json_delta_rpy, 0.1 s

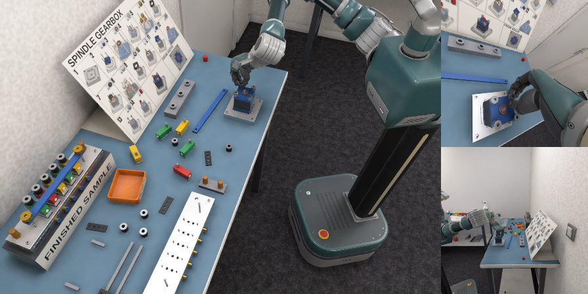R 492 -178 105, -1 1 -100, 41 -91 -1, 7, tips 14 34 124, 24 57 125, 6 57 124, -10 42 56, -22 41 51. Base. Camera 713 698 915, -11 -60 -79, -99 17 0

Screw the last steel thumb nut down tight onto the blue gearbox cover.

{"arm": {"position": {"x": -0.1, "y": 0.1, "z": 0.6}, "rotation": {"roll": -0.2, "pitch": 0.5, "yaw": -12.2}, "grip": 0.00, "ring": {"ring_x": -0.9, "ring_y": 1.7, "ring_z": -0.5}}}
